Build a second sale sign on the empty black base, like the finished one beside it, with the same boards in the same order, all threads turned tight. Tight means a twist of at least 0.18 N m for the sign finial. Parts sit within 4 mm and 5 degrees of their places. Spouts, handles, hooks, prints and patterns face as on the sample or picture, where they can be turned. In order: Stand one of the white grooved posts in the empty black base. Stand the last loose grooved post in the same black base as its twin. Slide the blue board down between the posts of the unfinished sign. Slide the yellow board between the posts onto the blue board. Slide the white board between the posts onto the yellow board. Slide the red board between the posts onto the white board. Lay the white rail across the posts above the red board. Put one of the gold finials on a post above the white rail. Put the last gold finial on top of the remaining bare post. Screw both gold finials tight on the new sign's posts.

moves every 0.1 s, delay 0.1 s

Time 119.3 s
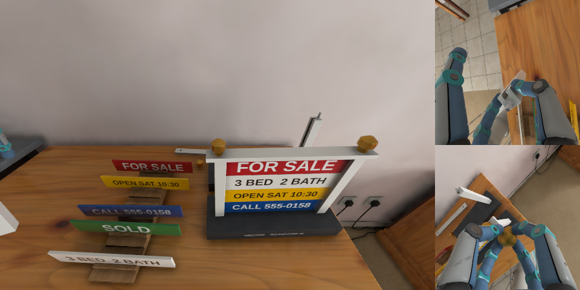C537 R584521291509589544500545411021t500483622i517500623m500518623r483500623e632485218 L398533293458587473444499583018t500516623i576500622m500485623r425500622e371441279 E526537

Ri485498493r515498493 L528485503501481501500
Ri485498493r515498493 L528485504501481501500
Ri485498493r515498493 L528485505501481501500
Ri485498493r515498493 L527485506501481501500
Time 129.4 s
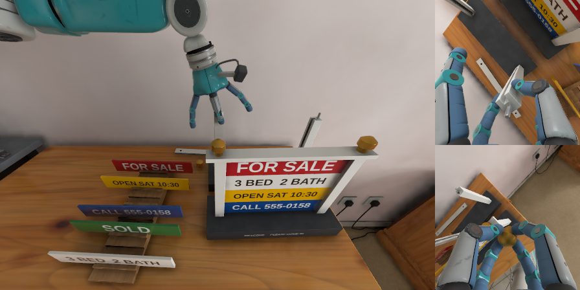C537 R584521291509589544500545411021t500483622i517500623m500518623r483500623e632485218 L506544340528596505509503400018t500516623i576500622m500485622r425500622e421490320 E526537

Ri485498493m499483491r515498493
Ri485498493m499483491r515498493
Ri485498493m499483491r515498493
Ri485498493m499483491r515498493
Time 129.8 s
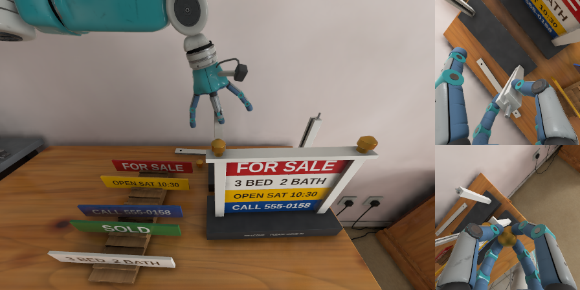C537 R584521291509589544500545411021t500483622i517500623m500518623r483500623e632485218 L506543339528596505509503400018t500516623i576500622m500485622r425500622e421490320 E526537

Ri485498492r515498492
Ri485498492r515498492 L500499499500501500500
Ri485498492m499483491r515498493
Ri485498492m499483491r515498493 L500499499
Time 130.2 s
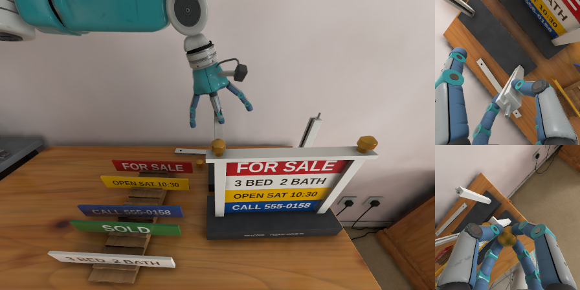C537 R584521291509589544500545411021t500483622i517500623m500518623r483500623e632485218 L506544339528596505508503400018t500516623i576500622m500485622r425500622e421490320 E526537

Ri485498492m499483491r515498493 L500500499
Ri485498493m499483491r515498493
Ri485498493m499483491r515498493 L500501499
Ri485498493m499483491r515498493 L500501499
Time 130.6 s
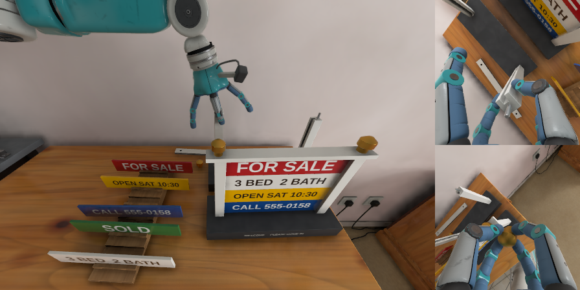C537 R584521291509589544500545410021t500483622i517500623m500518623r483500623e632485218 L506544339528596505508503400018t500516623i576500622m500485622r425500622e421490320 E526537

Ri485498493m499483491r515498493 L500502499t500487493m500514493
Ri485498492m499483491r515498493
Ri485498492m499483491r515498493 L499500499
Ri485498492m499483491r515498493 L499500499
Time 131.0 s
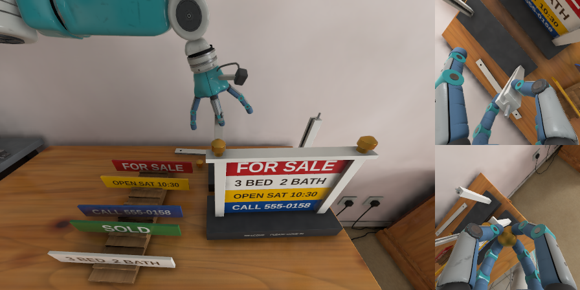C537 R584521291509589544500545410021t500483622i517500623m500518623r483500623e632485218 L506545339528596505508503400018t500516623i576500622m500485623r425500622e421491320 E526537

Ri485498493m499483491r515498493
Ri485498493m499483491r515498493 L500499499
Ri485498493m499483491r515498493
Ri485498493m499483491r515498493
Ri485498492r515498492
Ri485498492r515498492
Ri485498492m499483491r515498493 L499500499
Ri485498492m499483491r515498493 L499505499
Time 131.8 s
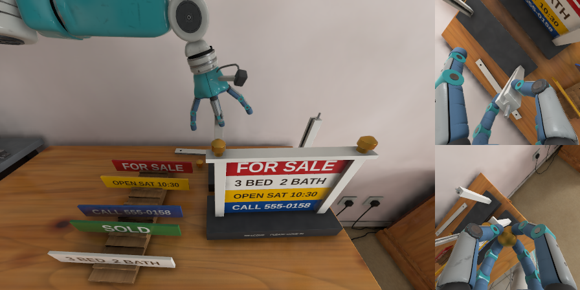C537 R584521291509589544500545411021t500483622i517500623m500518623r483500623e632485218 L506546339528596505508503400018t500516623i576500622m500485623r425500622e421491320 E526537

Ri485498492m499483491r515498493 L499509500e499503499
Ri485498493m499483491r515498493 L499511499e499503499
Ri485498493m499483491r515498493 L499509499
Ri485498493m499483491r515498493 L499507499
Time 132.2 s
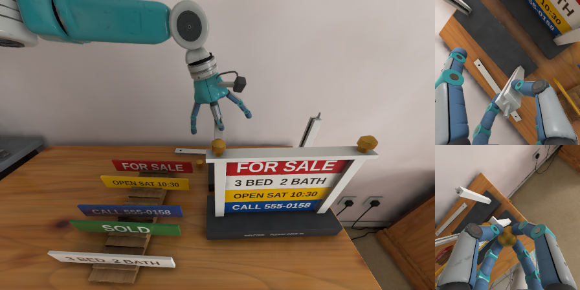C537 R584521291509589544500545410021t500483622i517500623m500518623r483500623e632485218 L506550339528596505508503400018t500516623i576500622m500485623r425500622e421493320 E526537

Ri485498493m499483491r515498493 L499504500500500499500
Ri485498492m499483491r515498493
Ri485498492m499483491r515498493 L499500499500500500500
Ri485498492m499483491r515498493
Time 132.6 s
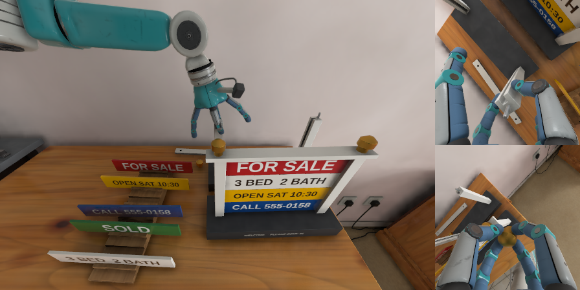C537 R584521291509589544500545411021t500483622i517500623m500518623r483500623e632485218 L506551340529596505508503400018t500516623i576500622m500485623r425500622e421493319 E526537

Ri485498493m499483491r515498493
Ri485498493m499483491r515498493 Lt500493497m500509496
Ri485498493m499483491r515498493 Lt500499500m500501500
Ri485498493m499483491r515498493 Lt500501500m500499500
Ri485498492r515498492 Lt500503500m500498500
Ri485498492m499483491r515497493 Lt500504500m500497500
Ri485498492m499483491r515497493 Lt500505500i505500498m500495500r495500498
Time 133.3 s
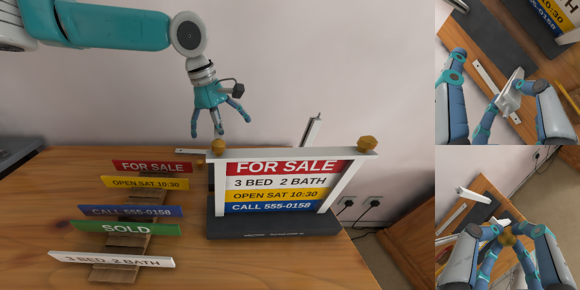C537 R584521291509589544500545410021t500483622i517500623m500518623r483500623e632485218 L506552340529596505508503400023t500518623i576500622m500482623r425500622e421493319 E526537

Ri485498493m499483491r515497493 Lt500503500i511500494r487500493
Ri485498493m499483491r515497493 Lt500502500m500496500r487500493
Ri485498493m499483491r515497493 Lt500509503i504500497m500490502r494500496
Ri485498493m499483491r515497493 Lt500526505i496500502m500474504r505500502
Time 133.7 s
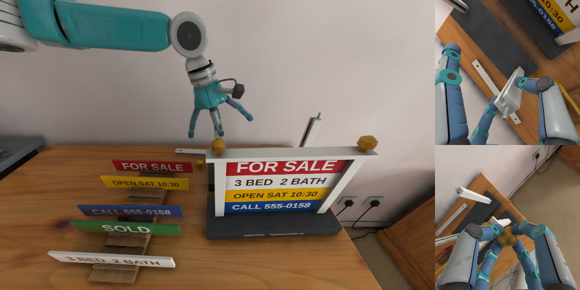C537 R584521291509589544500545411021t500483622i517500623m500518623r483500623e632485218 L506552340528596505508503400032t500523623i585500617m500477623r413500616e421493319 E526537

Ri485498492m499483491r515497493 Lt500540502i490500505m500460502r512500506
Ri484497492m499483491r515497493 Lt500538497i489500505m500459497r512500506
Ri484497492m499483491r515497493 Lt500526495i492500504
Ri485497493m499483491r515497493
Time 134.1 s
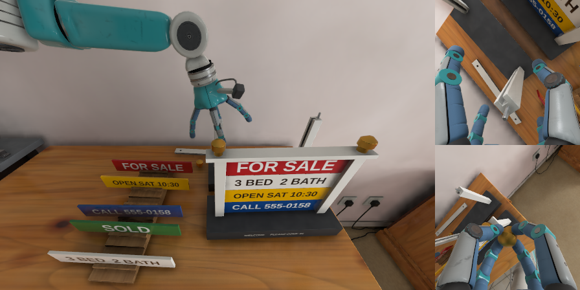C537 R584521291509589544500545411021t500483622i517500623m500518623r483500623e632485218 L506552340529596505508503400106t500561627i577500621m500441627r423500621e421493319 E526537

Ri485497493m499483491r515497493
Ri485497493m499483491r515497493
Ri484497492m499483491r515497493 L500497499t500494500i494500501m500505500r506500501
Ri484497492m499483491r515497493 L500491499t500487500i487500500m500513500r513500500
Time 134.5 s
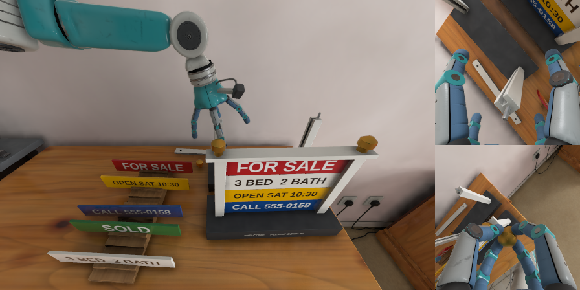C537 R584521291509589544500545411021t500483622i517500623m500518623r483500623e632485218 L506552340529596505508503400126t500573623i573500623m500428623r427500623e421493319 E526537

Ri484497492m499483491r515497493 L500483500m500512500r512500500
Ri485497492m499483491r515497493 L499472500t500491499i490500499m500511499r511500499
Ri485497492m499483491r515497493 L495466497500502500500t500494500i489500500m500511500r511500500
Ri485497493m499483491r515497493 L480476488500507501500t500495500i488500500m500512500r512500500
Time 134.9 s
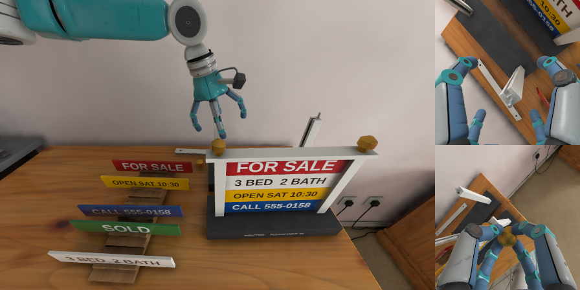C537 R584521291509589544500545410021t500483622i517500623m500518623r483500623e632485218 L506543339529596505508503400102t500558623i558500623m500443623r442500623e419488320 E526537

Ri485497493m499483491r515497493 L464491480501512502500t500495500i488500500m500513500r512500500
Ri485497493m499483491r515497493 L454504475501515502500t500494500i488500500m500512500r512500500
Ri484497492m499483491r515497493 L453510474500516501500t500492500i488500500m500512500r512500500
Ri484497492m499483491r515497493 L455515474500516501500t500491500i488500500m500512500r512500500
